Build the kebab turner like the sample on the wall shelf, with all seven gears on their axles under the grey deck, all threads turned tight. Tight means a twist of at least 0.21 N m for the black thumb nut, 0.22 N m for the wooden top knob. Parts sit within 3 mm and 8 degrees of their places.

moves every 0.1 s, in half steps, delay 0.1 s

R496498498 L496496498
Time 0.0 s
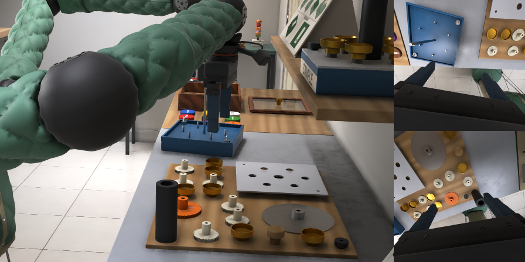C516 R514572538500600500477500403110e468534421 L496575669500600500477500403110e379523719

R496492498 L496490498
R498478499e505486507 L498478499e514486503
R498460499e505468507 L498462499e514468503
R496446498e505458507 L496448498e514456503
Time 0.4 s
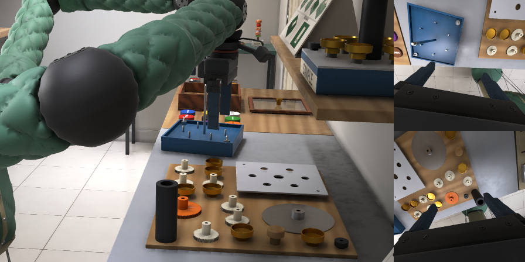C516 R514567538500600500477500403110e468530422 L496571669500600500477500403110e379519719

R495444497e505458507 L496442498e513458502
R497450496e505460507 L496448498e514460503
R498454499e507462508 L498454499e514460503
R498462499e507466508 L498462499e514462503
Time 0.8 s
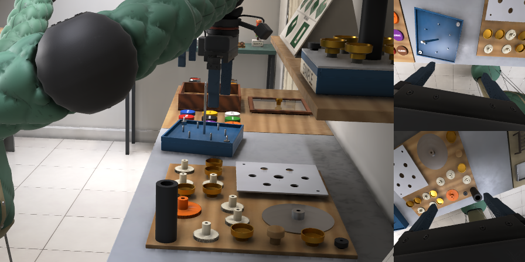C516 R514557538500600500477500403110e468520422 L495561669500600500477500403110e379510719

R498476499e508474506 L498474499e514470503
hold
hold
hold
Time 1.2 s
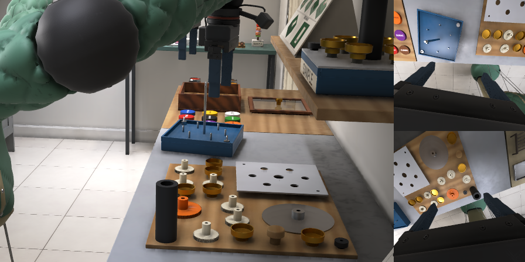C516 R514555538500600500477500403110e468517421 L496558669500600500477500403110e379506719

hold
hold
B499502500
R496496498 B498507500
B496515500
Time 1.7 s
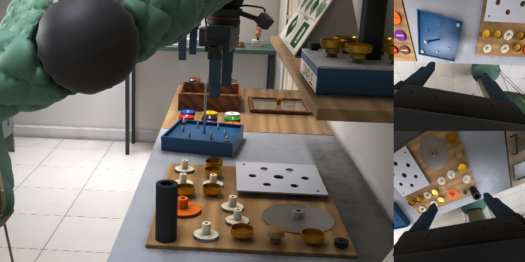C516 R514555538500600500477500403110e468517423 L495558670500600500477500403110e379506721

B494522500
B492529500
B490535500
L496496498 B489540500
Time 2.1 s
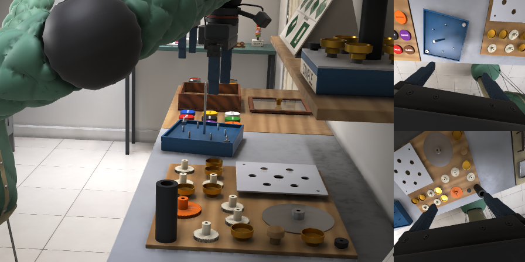C516 R514555549500600500477500403110e468516435 L495558681500600500477500403110e378506733

B488544500
B487547500
B486550500
B486551500
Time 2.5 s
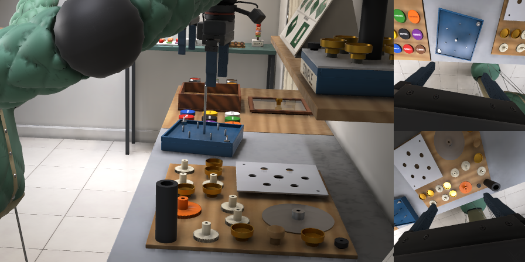C516 R513554568500600500477500403110e467516455 L495558700500600500477500403110e378506753

B486550500
B486549500
B487546500
B488542500
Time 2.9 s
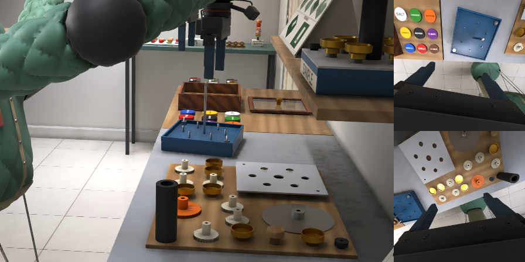C516 R512554590500600500477500403110e466517476 L494558721500600500477500403110e377506774

B490536501
B491531501
B493524500
B495517500
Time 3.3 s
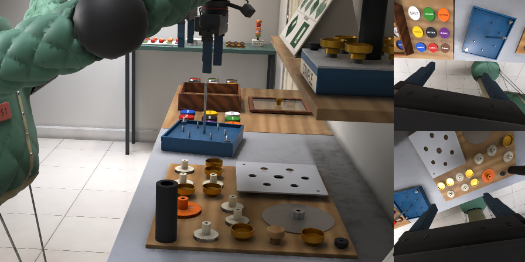C516 R511554605500600500477500403110e465517489 L493558737500600500477500403110e377505787

B498510500
hold
hold
hold
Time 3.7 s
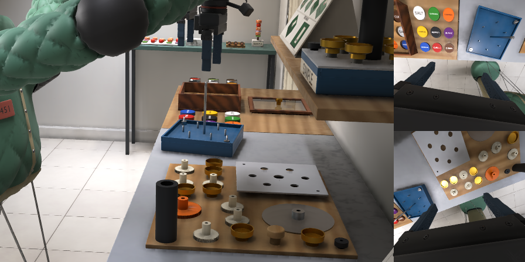C516 R511554608500600500477500403110e465517491 L493558740500600500477500403110e377505790

hold
hold
hold
hold
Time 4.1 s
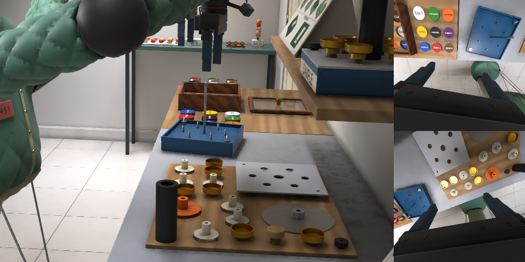C516 R511554609500600500477500403110e465516492 L493558740500600500477500403110e376506790

hold
E498500
E481497
E452492
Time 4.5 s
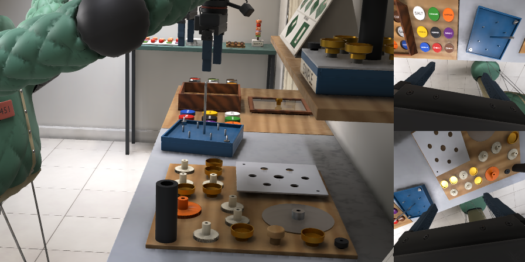C516 R511554608500600500477500403110e465517492 L493558740500600500477500403110e376506790

E422486
E405484
E410484
E436489
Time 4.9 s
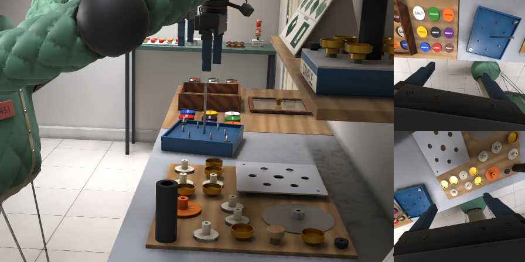C516 R511554609500600500477500403110e465517492 L493558740500600500477500403110e376506790

hold
hold
hold
hold
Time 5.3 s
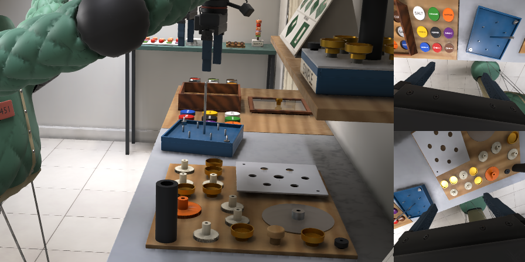C516 R511554608500600500477500403110e465517492 L493558740500600500477500403110e376506790

hold
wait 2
B497503509
B492508525
B486514542
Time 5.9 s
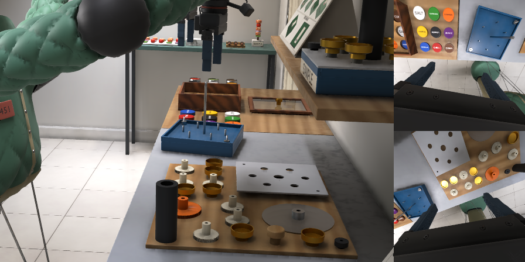C516 R511555611500600500479500402110e468516498 L490558743499600500479500402110e369506792

B483517550
B483517551
B487512539
B493506520
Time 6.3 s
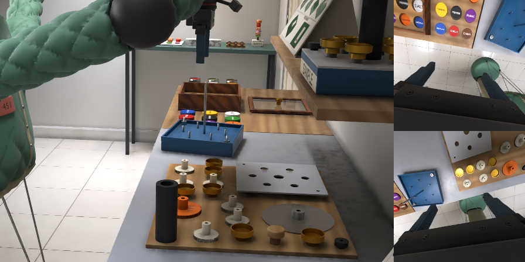C516 R503554644500600499492499400110e478516522 L465558771500600499492499400110e340506801

hold
hold
hold
R490494513
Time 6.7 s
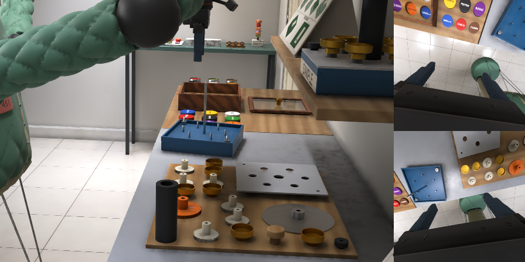C516 R504555644499600500494500400110e478517523 L463557771499600500494500400110e339506801

hold
hold
hold
hold
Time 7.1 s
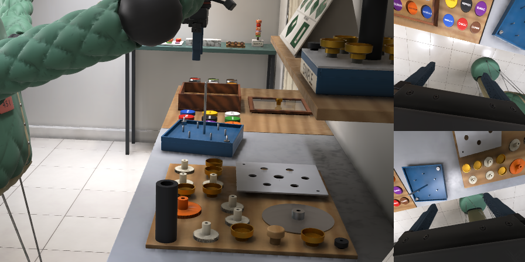C516 R503554647500600500494500400110e478516523 L461558773500600500494500400110e338506801

hold
hold
R493510483499504494460 L502502500501508496500
R491528458500508490460 L511508498499516494500
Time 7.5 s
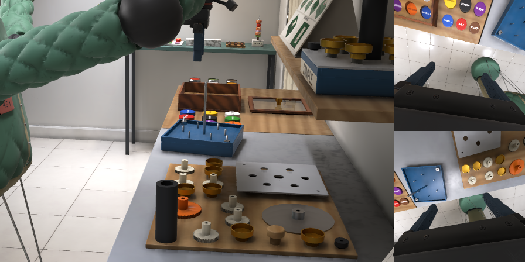C516 R503555646500600500494500400110e478517522 L462558772500600500494500400110e339506801

R487546431501512484460 L521514493500526490500
R485556417499514482460 L530518491498532488500
R483562408497514479479e472516422 L536524490496536487500
R481564408495516479500e468514424 L536526492496536487500
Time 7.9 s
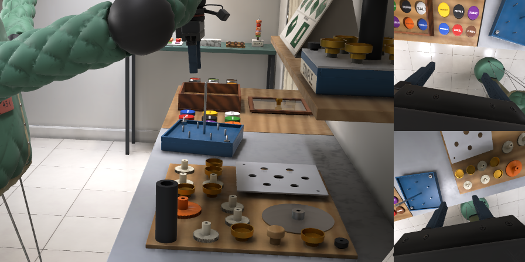C516 R501565632512599499485500401050e472520506 L468562771507600498474500403110e342515806

R478560409495516479500e467518428 L537528494496536487500
R479562407495516481500e467524428 L538528492494536487500
R481562408495514481500e467524432 L540528490494536487500
R479562405495514481500 L540530490494536487500
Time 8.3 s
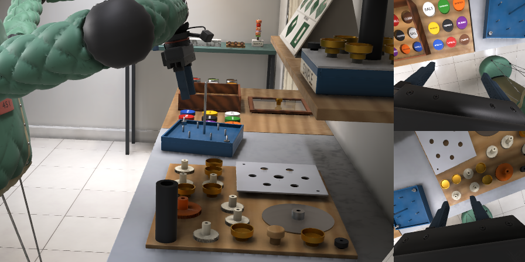C516 R497579613526596493474500403050e464524489 L476568770515598491450499413110e347525811

R479560405493514481500 L538528490492536489500
R479562405493516481500 L536528490490536488500
R480560410493516481500 L536526490490534488500
R481562408491516482500e466532448 L536526492491536490500
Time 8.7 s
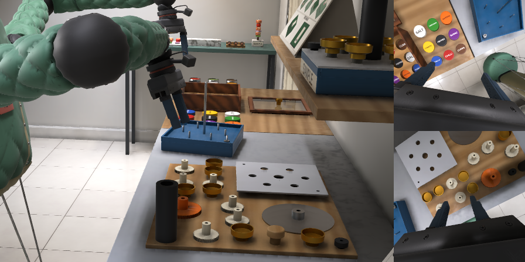C516 R493593593538591486464501407050e455531475 L485575768519596480429500430110e353535814

R483562408491516482500e465530452 L532526489491536492500
R487564409491516480500 L530524491489536492500
R492568412489516480500 L526520490487536492500
R499566417489516482500 L524518490487534492500
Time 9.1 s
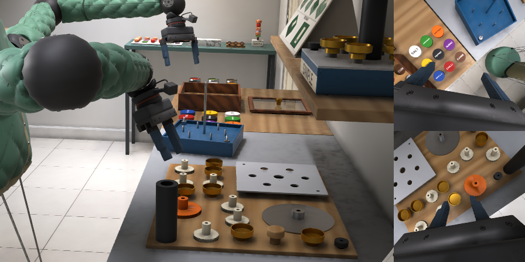C516 R490606574548584475453501411050e447538464 L492581766518593468413500451110e361543816

R506556436490514484500 L520514491489534494500
R511542455492510487500 L513510492488534496500
R507522479495506493500 L507506495490528496500
L503504496492520497500
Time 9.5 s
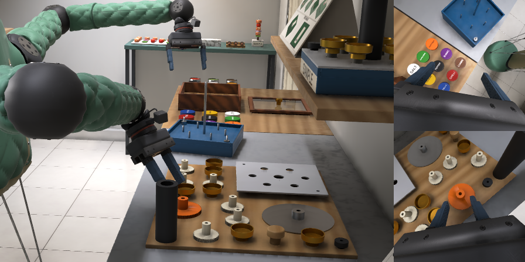C516 R492618562554577465446500416050e445545461 L496584765512589456403500474110e367550817

L499498496496510499500
L497496495498504500500
hold
hold
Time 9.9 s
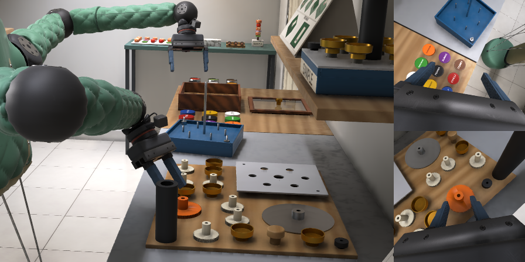C516 R492618562554576465445500416050e445545461 L496585764509587452402500481110e368551818

L498496500
hold
L496494499
R496496497
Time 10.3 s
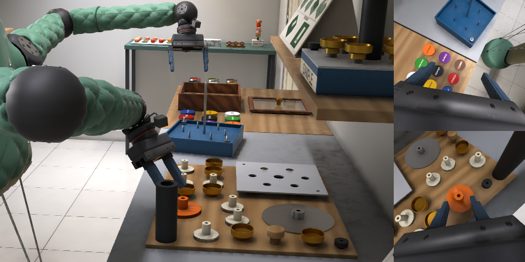C516 R492618562554576465445500416050e445545461 L496585765509587452402500481110e368551818

L494494499
R498496498
hold
hold
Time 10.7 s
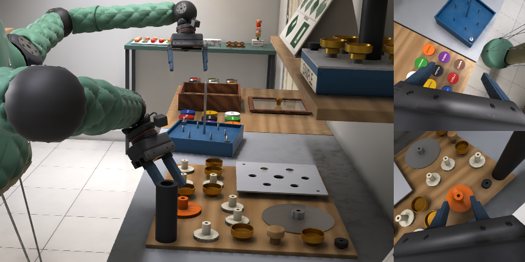C516 R492618562554576465445500416050e445545460 L496584765510587452402500480110e368551818

R510512491 L498496498
R519526483e499510496 L498496498
R524532480
R521528483
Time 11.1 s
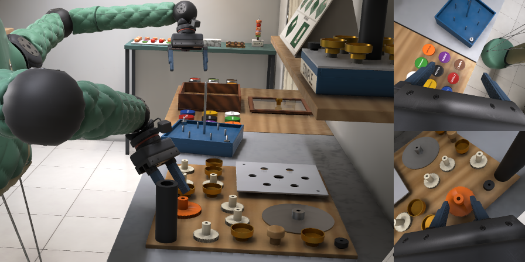C516 R496622560554576465445500416050e444546459 L496584765509587452402500481110e368551818

R512518490
hold
hold
hold
hold
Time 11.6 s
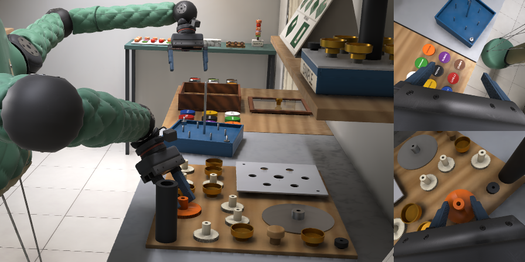C516 R498625559554576465445500416050e444548459 L496584765509587452402500480110e368551818

R498498498500500500460
R498498498500500500460
R498498498500500500460
R498498498500500500467
hold
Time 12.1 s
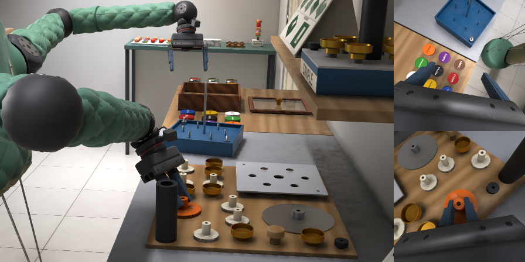C516 R498625558554576465445500416022e444548459 L496584765509587452402500480110e368551818

hold
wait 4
R497474504
R500450514
R501430541
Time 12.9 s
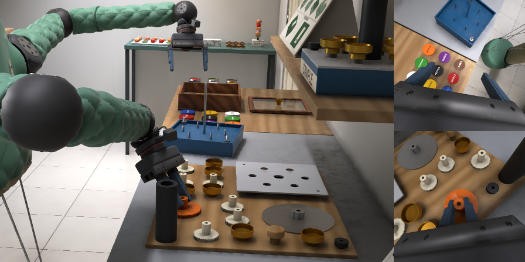C516 R498622559554576465445500416022e445545460 L496584765509587452402500480110e368551818

R505426566
R508428586e567448576
R507440594
R506446598
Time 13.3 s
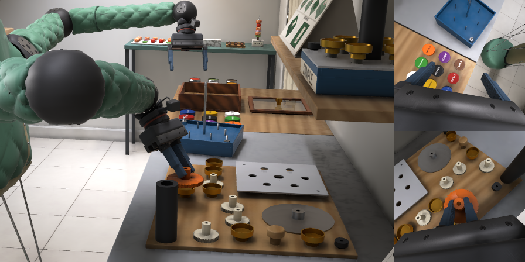C516 R499607574554576465445500416022e456535474 L496584765509587452402500480110e368551818

R508452601
R508454601e559446609
R507456605e550424618
R507456605e544438615
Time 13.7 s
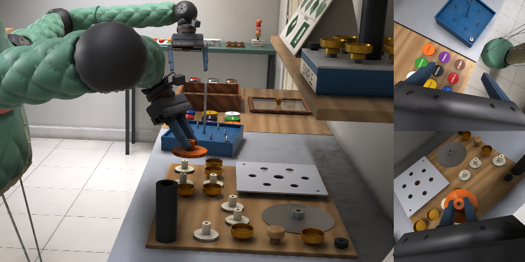C516 R501598595554576464445499416022e468524496 L496584765509588453402500481110e368551818

R507460607e538440618
R510462603e525434618
R507460605e524450615
R507462605e527476608
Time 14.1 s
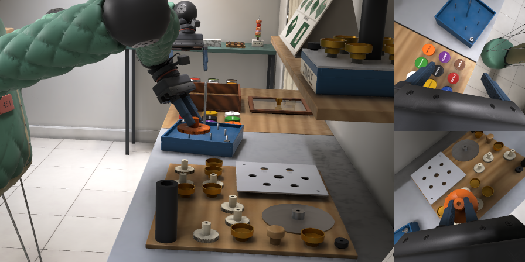C516 R503590618554576464445499416022e474511520 L496584765509587452402500481110e368551818

R508462603e527488606
R507462605e512464615
R507462605e496446621
R507460608e497460619
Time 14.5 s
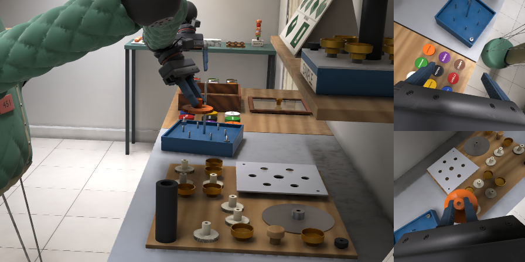C516 R505583641553577464445499416022e476502542 L496584765509588453402500481110e368551818

R507462608
R509466605
R510466603
R509466607
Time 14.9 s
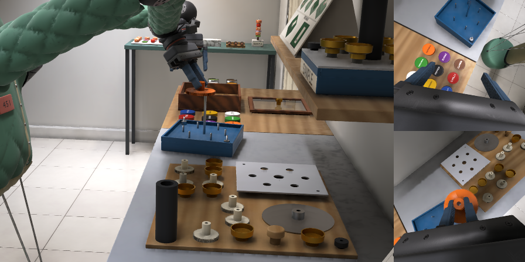C516 R508575664553577464445499416022e476500564 L496584765509587452402500480110e368551818

R507470607
R507478608
R508488603
R506504576
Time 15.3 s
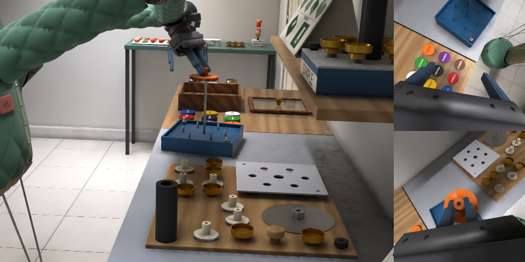C516 R510571687553577464445499416022e475502585 L496584765509587452402500481110e368551818

R502514547
R501510518
R499502504
hold
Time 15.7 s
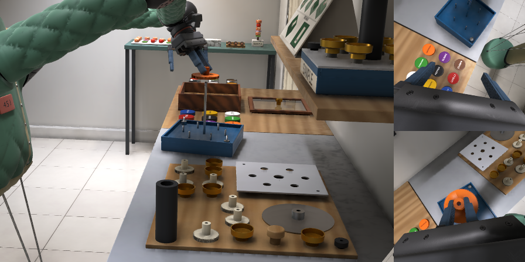C516 R511573697554576464445500416022e474504591 L496584765509587452402500481110e368551818

hold
hold
hold
R498504498
